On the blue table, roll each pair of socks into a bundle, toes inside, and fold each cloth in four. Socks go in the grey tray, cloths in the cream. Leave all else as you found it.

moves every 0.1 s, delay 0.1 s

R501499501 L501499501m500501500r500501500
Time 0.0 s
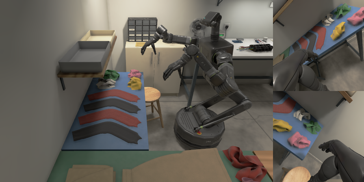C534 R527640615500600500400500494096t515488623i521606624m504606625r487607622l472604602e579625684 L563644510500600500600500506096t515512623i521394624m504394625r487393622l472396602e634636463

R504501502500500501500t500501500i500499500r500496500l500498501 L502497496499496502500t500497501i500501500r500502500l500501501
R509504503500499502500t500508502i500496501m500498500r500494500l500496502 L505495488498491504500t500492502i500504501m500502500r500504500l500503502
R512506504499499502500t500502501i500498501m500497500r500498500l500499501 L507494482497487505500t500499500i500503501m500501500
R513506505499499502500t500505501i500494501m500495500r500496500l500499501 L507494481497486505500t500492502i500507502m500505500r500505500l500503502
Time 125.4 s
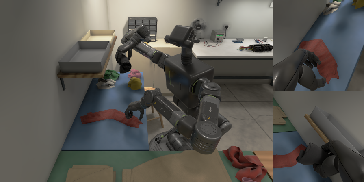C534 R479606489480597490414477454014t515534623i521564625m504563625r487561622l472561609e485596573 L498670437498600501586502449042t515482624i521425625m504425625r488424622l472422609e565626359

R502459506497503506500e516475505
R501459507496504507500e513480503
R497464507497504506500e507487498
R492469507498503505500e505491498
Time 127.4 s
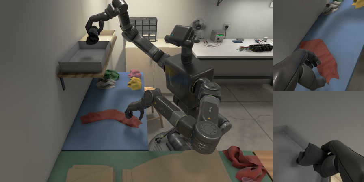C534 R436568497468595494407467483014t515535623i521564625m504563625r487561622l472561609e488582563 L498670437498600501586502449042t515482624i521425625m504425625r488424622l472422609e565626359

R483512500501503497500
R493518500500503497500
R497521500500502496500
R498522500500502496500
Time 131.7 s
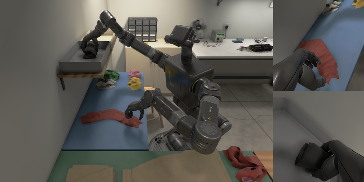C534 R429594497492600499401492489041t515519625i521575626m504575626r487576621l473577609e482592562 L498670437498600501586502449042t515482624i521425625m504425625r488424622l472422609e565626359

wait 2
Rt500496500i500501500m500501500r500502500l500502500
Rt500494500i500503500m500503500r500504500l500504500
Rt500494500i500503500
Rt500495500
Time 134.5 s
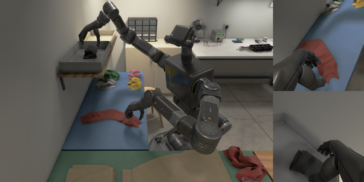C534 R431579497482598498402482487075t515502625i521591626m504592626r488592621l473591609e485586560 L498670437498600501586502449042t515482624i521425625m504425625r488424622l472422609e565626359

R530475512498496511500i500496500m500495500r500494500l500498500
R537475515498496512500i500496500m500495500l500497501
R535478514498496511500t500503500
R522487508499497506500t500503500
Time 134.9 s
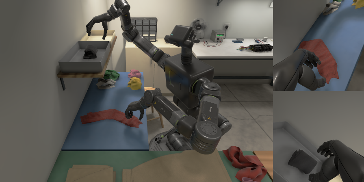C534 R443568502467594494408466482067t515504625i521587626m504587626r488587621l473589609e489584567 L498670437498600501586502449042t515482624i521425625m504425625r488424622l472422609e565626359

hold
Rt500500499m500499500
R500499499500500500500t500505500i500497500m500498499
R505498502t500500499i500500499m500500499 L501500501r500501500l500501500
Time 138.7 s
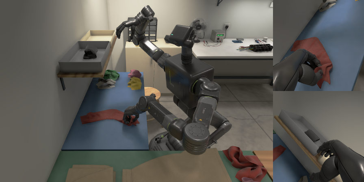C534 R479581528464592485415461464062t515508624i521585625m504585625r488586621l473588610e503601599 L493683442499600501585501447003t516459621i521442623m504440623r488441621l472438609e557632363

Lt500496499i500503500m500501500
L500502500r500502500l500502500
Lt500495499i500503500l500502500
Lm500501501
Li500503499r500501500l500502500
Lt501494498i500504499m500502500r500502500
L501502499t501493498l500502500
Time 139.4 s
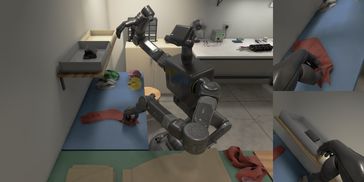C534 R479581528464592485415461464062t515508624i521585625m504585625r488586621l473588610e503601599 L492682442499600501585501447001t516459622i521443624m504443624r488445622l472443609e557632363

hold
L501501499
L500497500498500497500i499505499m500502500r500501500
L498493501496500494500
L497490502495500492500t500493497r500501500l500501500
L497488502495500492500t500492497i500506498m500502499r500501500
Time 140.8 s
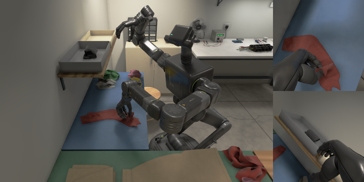C534 R479581528465592484415461463062t515508624i521585625m504585625r488586621l473588610e503601599 L487675446531593480579463451000t516459622i521443625m504444625r488447622l473445609e536620379

Lm500502499
Li500507498
L497501503498500496500
R502499500 L492502506495500492500l500501500e483494520
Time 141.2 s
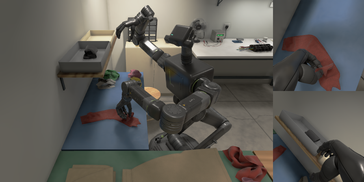C534 R479581528464592484415461463062t515508624i521585625m504585625r488586621l473588610e503601599 L487675446531593480578463451000t516459623i521443625m504444624r488448621l473445609e536620379

L489503508494500491500
L490503507494500491500
L492506506495500493500
L493509504497500496500
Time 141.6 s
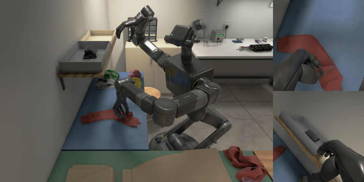C534 R479581528464592484415461463062t515508624i521585625m504585625r488586621l473588610e503601599 L483676448542587474574451454000t516459623i521444625m504444624r488448621l473446609e529619388

L493510504498500497500t501490497
L494509504498500497500t500492497i499506498
L496505503502500503500t500494498i499505498
L498500502506500509500t500495499i500504499m500501500r500501500
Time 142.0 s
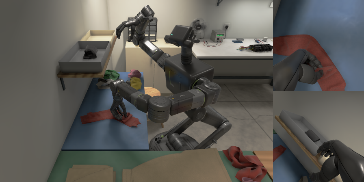C534 R479581528464592484415461463062t515508624i521585625m504585625r488586621l473588610e503601598 L480680450549582470569443456000t516459623i521444625m504444624r488448621l473446609e524621395

L499498500507500512500t500497499i500503499m501500500r500499500l500498500
L499499501508500513500t500503501i500499500m500497501r500494500l499494500
L499499501508500512500t499508501i500495500m500494501r500493500l501493500
L499499501508500512500t499507501i500497500m500497500r500493500l500494500
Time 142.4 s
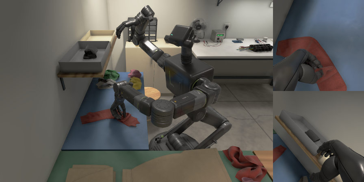C534 R479581528464592484416461463062t515508624i521585625m504585625r488586621l473588610e503601598 L478681451535591478577459452001t516460623i521443625m504444625r488447621l473444609e528623388

L498499501508500513500t500509500i500493500m500493500r500492500l500493500e513504484
L498499501508500513500t500503500i500496500m500497500r500496500l499496500
L499499501508500513500t500506500i500491500m500491500r500493500l500493500
L499499501509500513500t500503500i500496500m500497500r500497500l500496500
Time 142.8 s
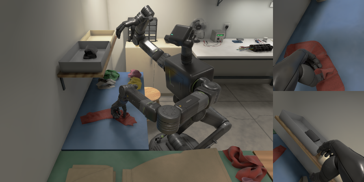C534 R479581528464592484416461463062t515508624i521585625m504585625r488586621l473588610e504601599 L476681452517598489583480448016t515469624i521438625m504437625r488437621l472436609e534625381

L498499501509500513500t500506500i500494500m500495500r500494500l500494500
L498499502508500512500t500503500i500498500r500497500
L497499503506500509500t500504500i500497500m500497500r500496500l500496500
L495499503504500506500
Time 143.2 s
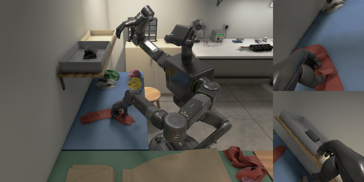C534 R479581528464592484415461463062t515508624i521585625m504585625r488586621l473588610e503601599 L474681453500600500585500447026t515473624i521432625m504433625r488433621l472431609e540630375

L494498504503500505500
L494499504502500505500t500502500m500499500r500499500l500499500
L495499504502500504500
L494499504503500504500t501503501i500499501m500498501r500499500l500499500
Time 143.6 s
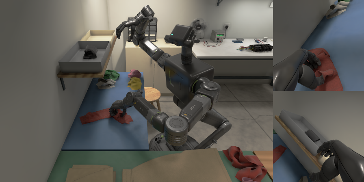C534 R479581528464592484415461463062t515508624i521585625m504585625r488586621l473588610e504601599 L471681456490599506584512447030t515476624i521430625m504431625r488430621l472428609e541633374

L494499504503500504500
L495498503503500504500t501503500i500498500m500498500r500498500l500498500
L496492502500500501500
L497484502498500497500t500502500i500498500m500498500r500498500l500498500e491483506
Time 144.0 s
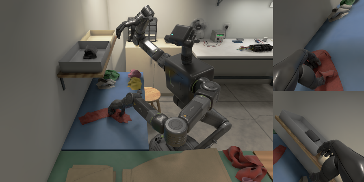C534 R479581528464592484415461463062t515508624i521585625m504585625r488586621l473588610e504601599 L468680458484598510583519447035t515479625i521429626m504429626r488428621l472427609e541636375

L497479502497500495500
L500481501496500494500i500498500m500498500r500499500l500499500
L512487492497500496500i500499500r500499500l500499500
L524494484498500498500i500499500r500499500l500499500
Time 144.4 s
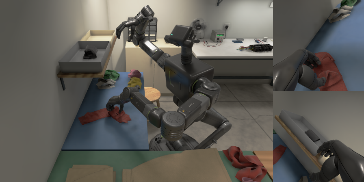C534 R479581528464592484415461463062t515508624i521585625m504585625r488586621l473588610e503601599 L467674458491599506584511447039t515481625i521427626m504427625r488427622l472425609e537628378

L530498479499499498500
L531498480499500497500i500499500m500499500r500499500l500499500
L530498480499500497500
L530498480498500498500t500501500i500499500m500499500r500499500l500498500e524494484
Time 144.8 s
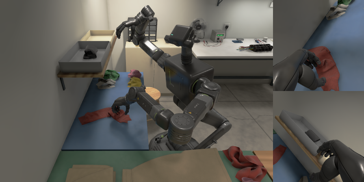C534 R480581528464592484416461463062t515508624i521585625m504585625r488586621l473588610e503601599 L478672451494600504585507447040t515481625i521426626m504426625r488426622l472424609e546627370

L530498480498500498500e526493483
L528498482499500498500
L518500488499500498500
L507499496
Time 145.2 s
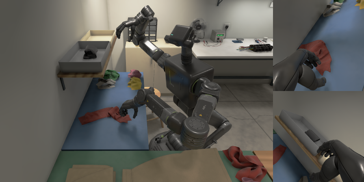C534 R479581528464592484415461463062t515508624i521585625m504585625r488586621l473588610e503602599 L489672443497600501585503447041t515481625i521425626m504425625r488425622l472422609e557625363

hold
hold
hold
hold
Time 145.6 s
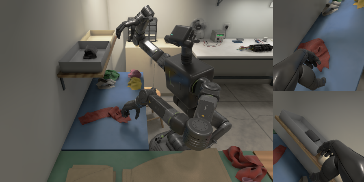C534 R479581528464592484415461463062t515508624i521585625m504585625r488586621l473588610e503601599 L492672441498600501585502447041t515482625i521425626m504425625r488425622l472422609e558625362

L490505507500505500500t500497500i500501500r500502500l500503500
L478512514500509500500t500493499i500504500m500501500r500505500l500505500
L473515517500510500500t500495500i500505500m500505500
L475514516501510500500t500496500i500503500m500502500
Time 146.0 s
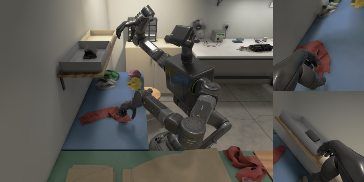C534 R479581528464592484415461463062t515508624i521585625m504585625r488586621l473588610e503601599 L486675445499600501580501440036t515478624i521428626m504426625r488428622l472426609e553626365

L486511509t499500500m500501500
L497508502500502501500t500498500i500502500m500501500
L502506500t500501500i500501500m500502500
L502507499
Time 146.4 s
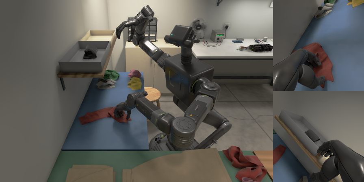C534 R479581528464592484415461463062t515508624i521585625m504585625r488586621l473588610e503601599 L481680449499600501575502434031t515476624i521431626m504428625r488430622l472427609e547630369

L501507499t500501500i500499500
L500506500
L501503500
L501503499t500497500i500502500m500502500r500502500l500503500
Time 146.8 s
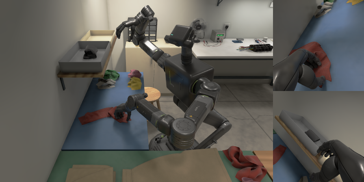C534 R479581528464592484415461463062t515508624i521585625m504585625r488586621l473588610e503601599 L481682449498600501575502434032t515477624i521431625m504430625r488430621l472427609e547632369

Lt500496500m500501500r500506500l500507500
L500503500t501490498i500505499m500502499
Lt501485496i500508498m500504499r500505500l501505500
L500503500r500503500
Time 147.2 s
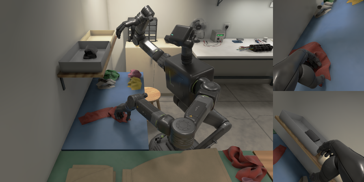C534 R479581528464592484415461463062t515508624i521585625m504585625r488586621l473588610e503601599 L480683449498600501575502434023t515471624i521434625m504432624r488435622l472433609e546632370

L500502500e499497501
L501501500t500496500i500503500m500502500r500502500l500502500
L501501500r500502500
Lt500498500i500503500m500502500l500502500
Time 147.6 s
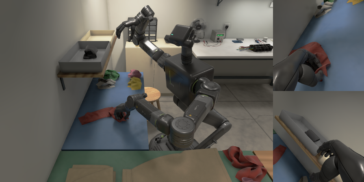C534 R479581528464592484415461463062t515508624i521585625m504585625r488586621l473588610e504601599 L480683450498600501575502434008t516461621i521440624m504436624r488438622l473436609e546631370

L501501500t500497499i500503499m500502500r500503500l500503500
L501501500m500502500l500503500
L500501500i500503500
Lm500501501r500501500
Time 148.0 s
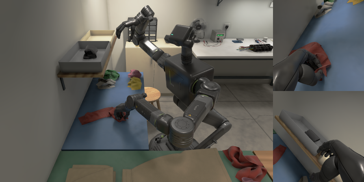C534 R479581528464592484415461463062t515508624i521585625m504585625r488586621l473588610e503601599 L479683450498600501575502434003t516459621i521442623m504439623r488441622l473439609e546631370

Lt501497500r500501500l500501500
Li500502500m500501501r500502500
Lt501496499i499503499m500502500l500502500
Lt501495499m500502500r500502500l500502500
Li500504499m500502500r500502500l500502500
Li500504499
Lt501495498l500501500
Lt501494498i500505499m500501500r500501500l500501500
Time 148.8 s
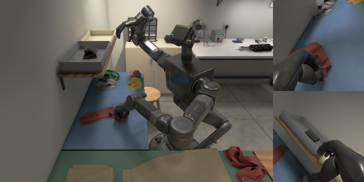C534 R479581528464592484415461463062t515508624i521585625m504585625r488586621l473588610e503601599 L479683450498600501575503434001t516459622i521444624m504442624r488445622l472443609e545631370

hold
L502501500m500501500r500501500l500501500
L502499500m500502500r500501500l500501500
L503497499t500493498
L507497496500499500500r500501500l500501500
L512498493500497500500i499506498r500501500l500501500
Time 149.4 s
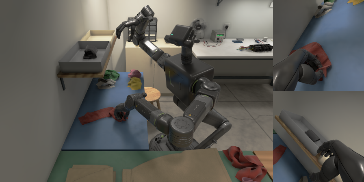C534 R479581528464592484415461463062t515508624i521585625m504585625r488586621l473588610e503601599 L480682450498600501575502434000t516458622i521443625m504443624r488446622l472444609e545631370

L514499491500496499500t501493497i499507498m500502499
L515499492500496499500r500501500l500501500
L514499492499496500500
L514499492499497500500
